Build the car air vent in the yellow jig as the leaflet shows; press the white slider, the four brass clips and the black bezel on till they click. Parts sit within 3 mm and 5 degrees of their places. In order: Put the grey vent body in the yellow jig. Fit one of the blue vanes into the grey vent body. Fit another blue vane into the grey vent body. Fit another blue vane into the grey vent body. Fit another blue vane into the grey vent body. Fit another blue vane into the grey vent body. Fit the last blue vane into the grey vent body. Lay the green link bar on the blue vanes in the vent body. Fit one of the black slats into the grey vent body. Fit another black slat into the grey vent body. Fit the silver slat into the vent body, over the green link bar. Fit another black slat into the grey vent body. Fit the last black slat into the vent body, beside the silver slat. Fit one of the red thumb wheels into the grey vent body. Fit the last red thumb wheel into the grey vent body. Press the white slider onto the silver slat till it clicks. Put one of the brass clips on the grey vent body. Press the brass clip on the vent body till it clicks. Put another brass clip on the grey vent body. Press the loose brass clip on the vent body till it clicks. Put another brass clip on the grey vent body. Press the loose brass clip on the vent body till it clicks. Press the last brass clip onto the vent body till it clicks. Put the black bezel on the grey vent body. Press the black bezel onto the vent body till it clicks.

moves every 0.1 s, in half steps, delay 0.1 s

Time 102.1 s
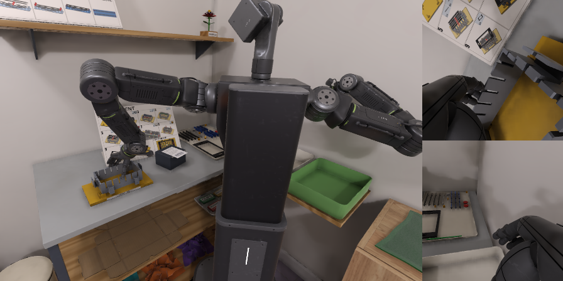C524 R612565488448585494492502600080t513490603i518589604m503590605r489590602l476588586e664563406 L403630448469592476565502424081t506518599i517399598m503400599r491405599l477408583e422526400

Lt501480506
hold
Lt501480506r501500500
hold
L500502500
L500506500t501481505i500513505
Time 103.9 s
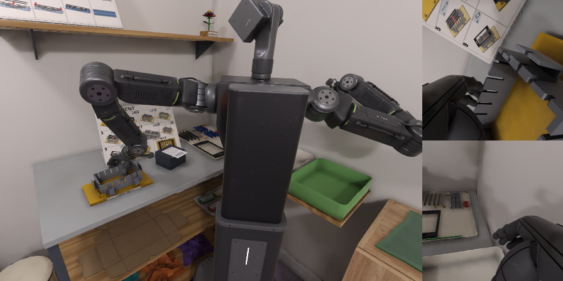C524 R612565488448585494492502600080t513490603i518589604m503590605r489590602l476588586e664563406 L402632448468591475565502424081t503518598i516399597m503400599r490407600l477408583e420528402

L501502501500500500500
L501496501t505478507
L503490500499500501500
L504488502496500504500
L503490500493500510500t503477507r501499500
L503496500491500511500t501478506
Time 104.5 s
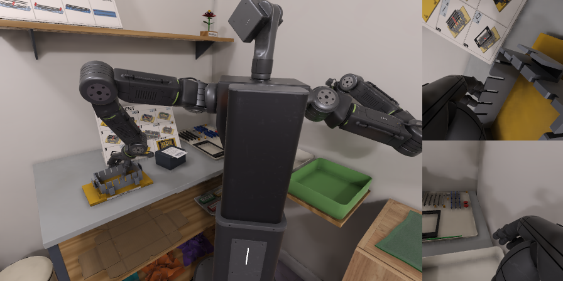C524 R612565488448585494492502600080t513490603i518589604m503590605r489590602l476588586e664563406 L403631448467591475565502424081t505518598i517399597m504400599r490407600l477408583e421527401

L501502499493500510500
Lt499479506i499514506m500507502r499501501
hold
hold
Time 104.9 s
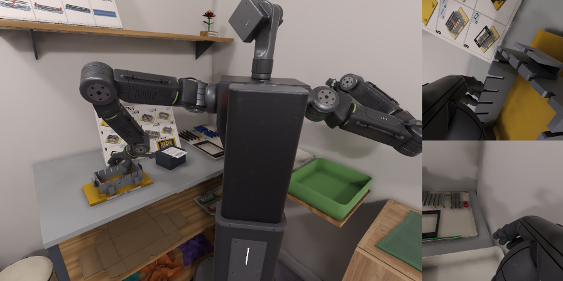C524 R612565488448585494492502600080t513490603i518589604m503590605r489590602l476588586e664563406 L403630448463588471564502424081t505518599i516399597m504399599r491406600l477408583e419528404

L500500500499500501500t499481505i500514505r499503501
Lt499482505i500513505r500502501
Lt498483505i500512505r500501500
Lt498482505i500512505m500507501r500499500
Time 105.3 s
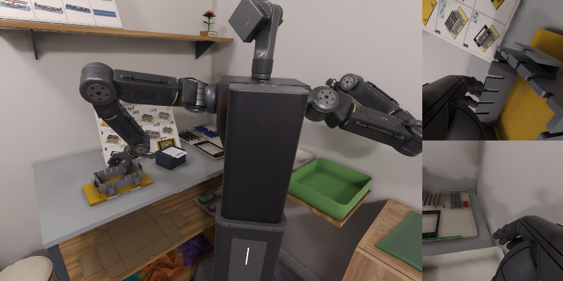C524 R612566488448585494492502600080t513490603i518589604m503590605r489590602l476588586e664563406 L403630447462588470565502424081t505518598i517399597m505400600r490409601l477408583e419529404

L501504499t498481505
L501508499
L501510499
L501512501
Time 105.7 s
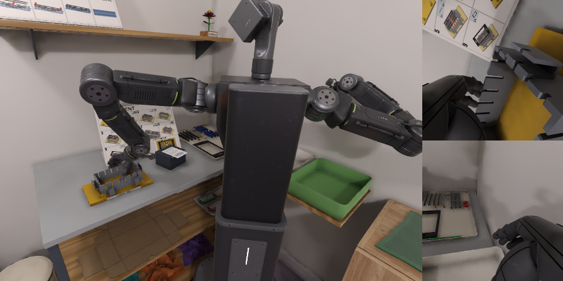C524 R612565488448585494492502600080t513490603i518589604m503590605r489590602l476588586e664563406 L402631447462588470565502424081t503518598i516399597m505400599r490408601l477408583e419529404

L501512501
L500516500t500480506i501513506r500499499
L500518500t501479506i502514506m502508502
L499500501499500499500t502478507i502515507m502509503r501502500
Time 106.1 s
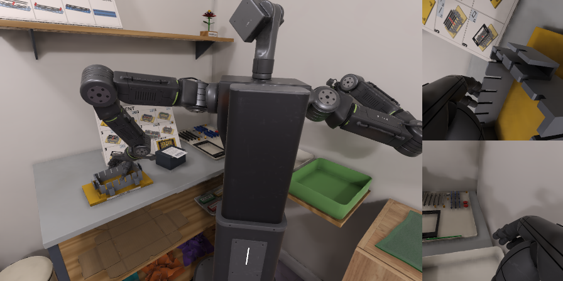C524 R613566488448585494492502600080t513490603i518589604m503590605r489590602l476588586e664563406 L403632447462588471565503424081t500518598i514398596m503399599r489407600l477408583e418530405

L497498500t512478508i503516507m500508503
L497500500499502499500
hold
Lt507477507
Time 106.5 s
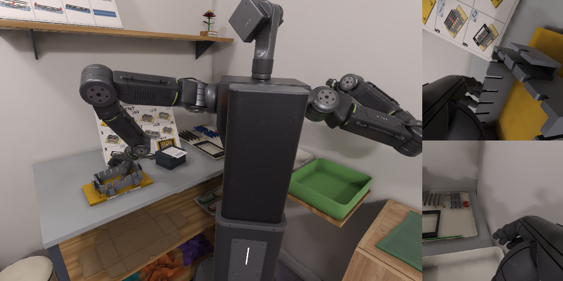C524 R613566488448585494492502600080t513490603i518589604m503590605r489590602l476588586e664563406 L403631447462588471565503424081t503518598i515399597m504400600r490409601l477408583e419530405

hold
L500502500t505480506i501513505m500507501
Lt505482506m500506501
L499500499t504484505i501512505r500499500
L497500497t503482506
L496500496t502479506i501513505r500500501
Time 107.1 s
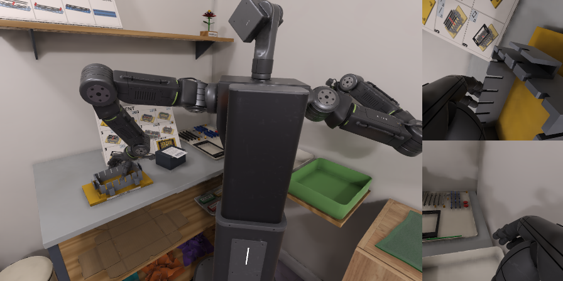C524 R612566488448585494492502600080t513490603i518589604m503590605r489590602l476588586e664563406 L402631447462588471564502424081t504518598i516399597m505400599r490408601l477408583e419529404

L493500496i501513506m500507502
L492500494
L490502493t500479506r500498499
L493502493t499481505
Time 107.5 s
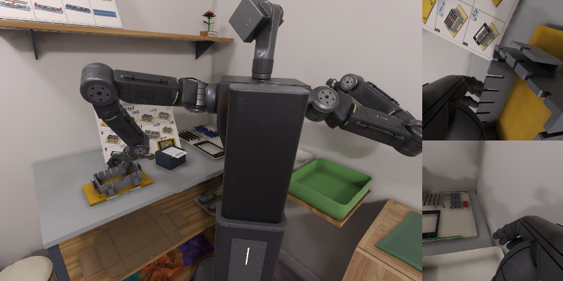C524 R613566488448585494492502600080t513490603i518589604m503590605r489590602l476588586e664563406 L402631447462588471565502424081t505518598i517399597m505400599r490409602l477408583e419529404

L494502494t498482505i499513505m500506501
Lt498484505i499511505r500501500
Lt497485504m500505501
Lt497484504
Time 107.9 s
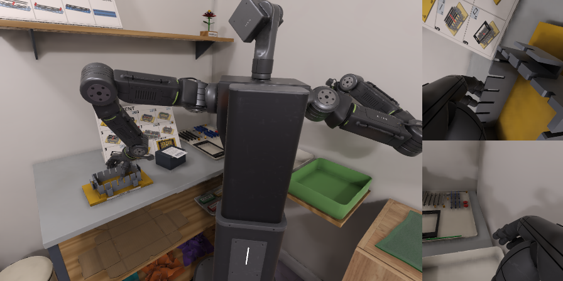C524 R613566488448585494492502600080t513490603i518589604m503590605r489590602l476588586e664563406 L401631446462588471565502424081t505518598i518399598m506400599r490407600l477408583e419529404

hold
Lt497486504i499510504
L499502499499500501500t496487504m500506502
L500504500497500503500
L501506501496500504500t496484505i499511505
L503508503t496481505i499511505r500501500
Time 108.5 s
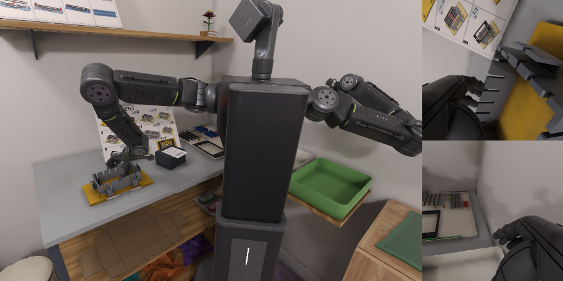C524 R613566488448585494492502600080t513490603i518589604m503590605r489590602l476588586e664563406 L401632446461587470565503424081t504519598i518399597m506400599r490408601l477408583e419530405

L503510503497502503500m501506501
L501508501497502503500t497482504
L501508501497502503500t497484504
L500508500497500503500
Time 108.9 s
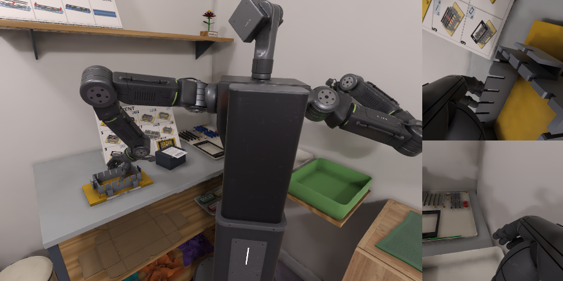C524 R613566488448585494492502600080t513490603i518589604m503590605r489590602l476588586e664563406 L401633447460586468565502424081t504518598i517399598m506400599r490409601l477408583e418531406

hold
hold
hold
L499500501500500500500
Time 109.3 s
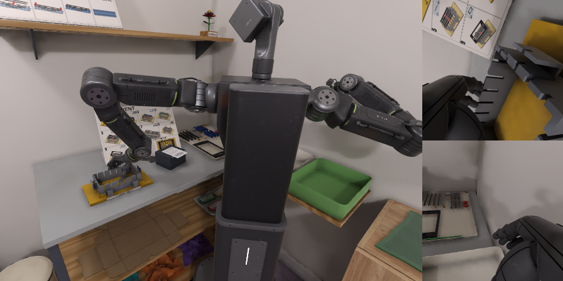C524 R613566488448585494492502600080t513490603i518589604m503590605r489590602l476588586e664563406 L402633447458585468565503424081t502518598i517399597m506399599r490409601l477408583e417532407

Lt498486505i499510505r501500500
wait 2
Lt500483505i499509504m501505502r499500500
hold
L500500500500500500500
hold
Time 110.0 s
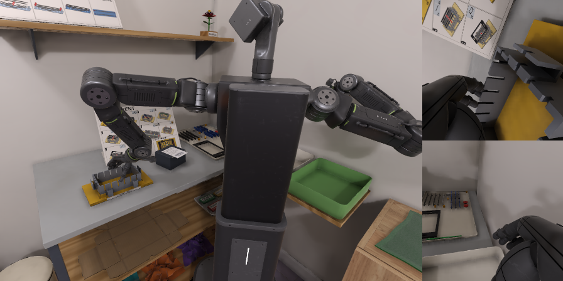C524 R613566488448585494492502600080t513490603i518589604m503590605r489590602l476588586e664563406 L402633447458585468565504424081t502518598i517399598m506400599r490409601l477408583e417532407

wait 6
Lt499487504i499507503m500505501
L499504499499502499500t500495502i500503501m500502500
L499506499497502497500t500501500i500499500m500499500
L499506499t500501499i500499499m500499499r500498499l500499499
L499506499497502500500t498502499i500499499m501498499r500497499l500498498
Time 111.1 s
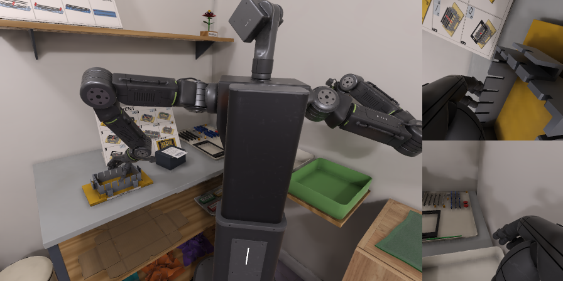C524 R613566488448585494492502600080t513490603i518589604m503590605r489590602l476588586e664563406 L402633447459585468565503424081t502519598i516397597m506398599r489409601l477408583e417532407

Lt500502498i501499499m501498498r500497498l500497497
Lt500505496i501496496m500496496r500493496l500493494
Lt507509493i501494495m499494495r501488492l499489490
Lt509508494i501495495m498496496r501487491
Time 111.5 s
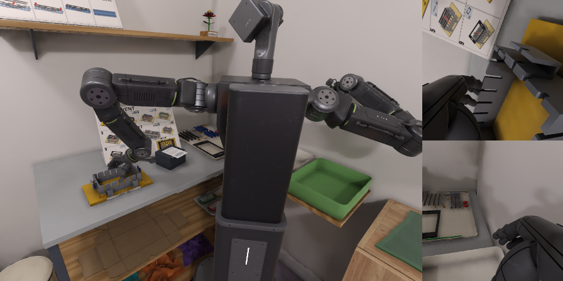C524 R613566488448585494492502600080t513490603i518589604m503590605r489590602l476588586e664563406 L402634447458585468565503424081t501522595i517395594m506396597r489405598l477408583e417532408

Lt509504498i501499499r500490493l498494494
Lm499500500r500496497l499497496
L500498500t503499501i500502501l499497496
L500496500i500502501l499497497
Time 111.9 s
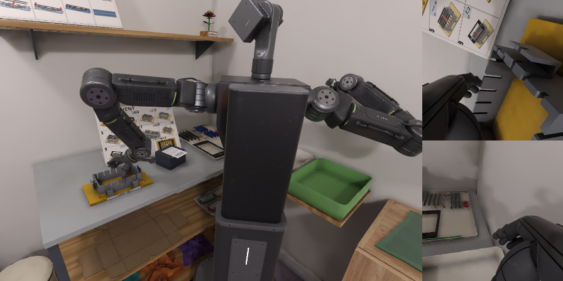C524 R612566488448585494492502600080t513490603i518589604m503590605r489590602l476588586e664563406 L401634447458585467564502424081t510529591i518391591m504392593r490392590l476400576e417533408

L500482500t502500501l499497497
L500464500m499500500
L500450500501500499500t501500500
L500442500504500496500
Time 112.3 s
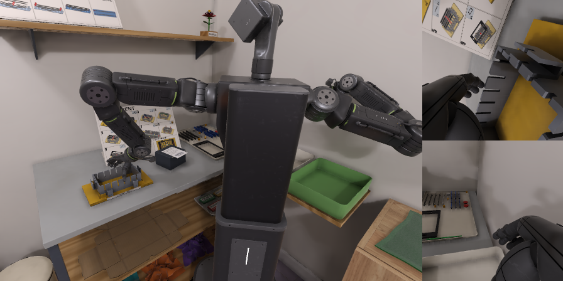C524 R612566488448585494492502600080t513490603i518589604m503590605r489590602l476588586e664563406 L401632447458585467565502424081t512529592i518393592m504392593r490392590l475397573e418530406

L500450497509500486500
L497462497516500476500
L497472497522500471500e541448461
L494474497525500468500e537448473
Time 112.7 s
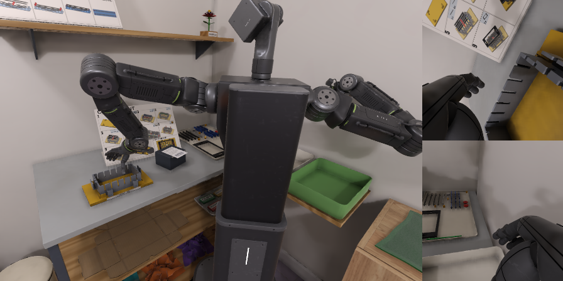C524 R613566488448585494492502600080t513490603i518589604m503590605r489590602l476588586e664563406 L402623446464589471565501424081t513529591i518393592m503392593r490392590l475397573e423522400

L494476497522500471500e533454480
L497480497520500475500e529466481
L499486499515500483500e520482484
Le512492489
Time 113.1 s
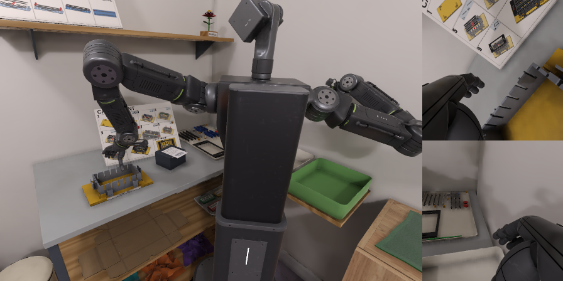C524 R612566488448585494492502600080t513490603i518589604m503590605r489590602l476588586e664563406 L401620446480597483565500424081t513529591i518393592m503392593r490392590l475397573e429514396

hold
hold
hold
hold
Lt500499501i500502502m500501500r500501501
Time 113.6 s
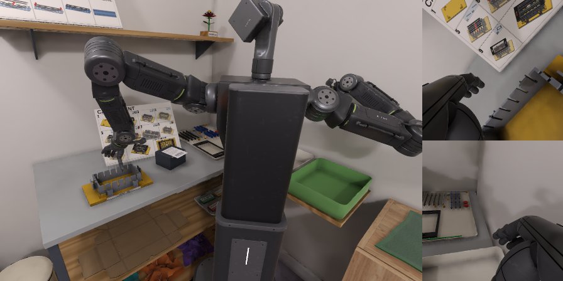C524 R612566488448585494492502600080t513490603i518589604m503590605r489590602l476588586e664563406 L401619447484598486565500424081t513529591i518393592m503392593r490392590l475397573e430513394

Lt501494506i501507507m501505504r499513505l500503503
Lt501488509i502512509m502511508r500553502l502531516
Lt499484510i502513509m502514510r501568481l506561505
Lt501487507i501512507m501514508r502557461l507564478
Ll505540464
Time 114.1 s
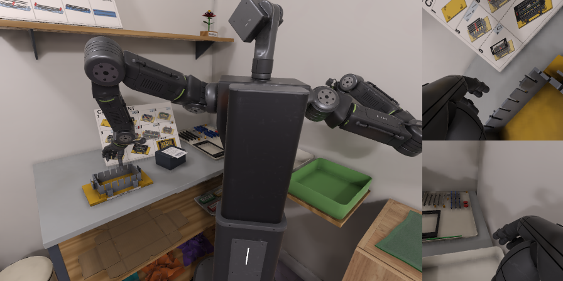C524 R612566488448585494492502600080t513490603i518589604m503590605r489590602l476588586e664563406 L401619446484598486565500424081t513519600i520403601m505401600r490440593l477427588e430513394

Lt500497501l502513472
Ll501501491
Lr500500498l501500498
L497498503499502501500l501500498
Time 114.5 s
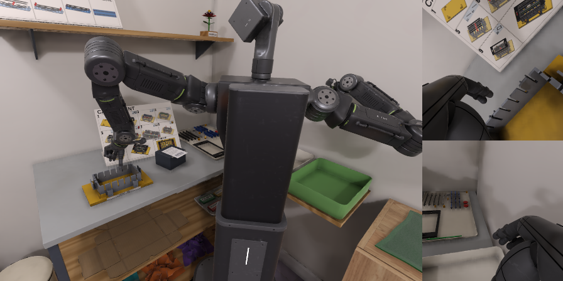C524 R612566488448585494492502600080t513490603i518589604m503590605r489590602l476588586e664563406 L401619446484598486565500424081t513511603i520410604m505410605r491467557l482468553e430513394

L494494511497506503500
L490488524494512506500r500500499e493494515
L486482541491518511500l500500499
L482476559488524517500
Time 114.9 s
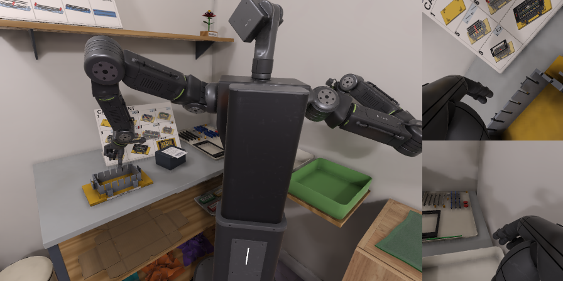C524 R612566488448585494492502600080t513490603i518589604m503590605r489590602l476588586e664563406 L400618448482597485562500422081t513511603i520411604m505410605r491466556l482468551e430512396

L483472577485532519500l500500499e473488556
L488470594484538521500e470490567
L497470613481544521500e468492577
L512474626480550522500e465498588
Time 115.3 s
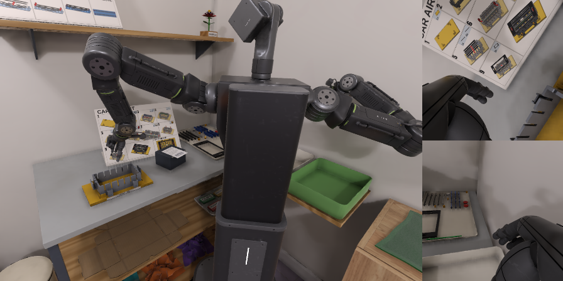C524 R612566488448585494492502600080t513490603i518589604m503590605r489590602l476588586e664563406 L397613460470594482548499412081t513511603i520411604m505410605r491466556l482467550e425510405

L531478637477554522500e465506597
L552486644477558519500
L574494645477560516500
L597502640476560512500
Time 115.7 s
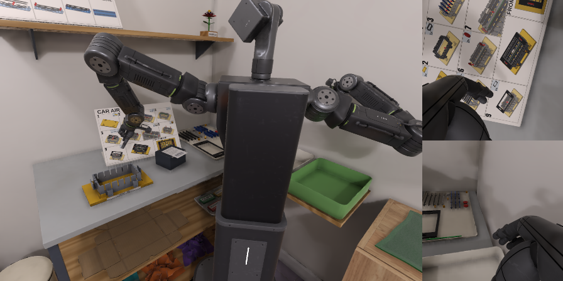C524 R612566488448585494492502600080t513490603i518589604m503590605r489590602l476588586e664563406 L400609482453586481521490403081t513511603i520411604m505410605r491466556l482468550e420510421

L616508630477560508500e473550603
L632512615477560502500e478562598
L640514598477560497500e481572587
L645510580478560491500e485582575
